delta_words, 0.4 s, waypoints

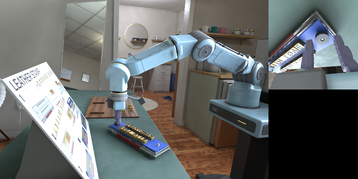R -52 264 624, 1 100 0, -23 0 97, 35. Base. Camera 312, 1 21 98, 100 -4 0

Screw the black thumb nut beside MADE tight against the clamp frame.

R right 12 away 9 ccw 52 B500500500
